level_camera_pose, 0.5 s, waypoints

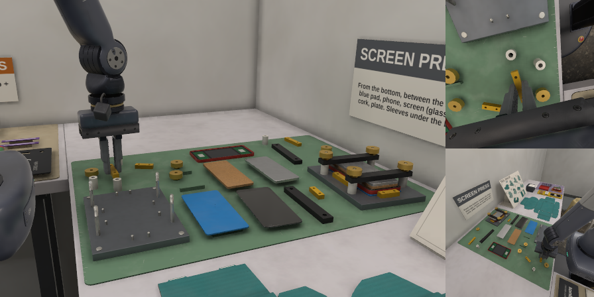R -226 292 768, 0 100 0, -89 0 -45, 11. Base. Camera 320, 0 31 95, 100 -1 0
R443573442500600500411500455011 B500500500

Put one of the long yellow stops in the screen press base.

R449559413500600500408500460008
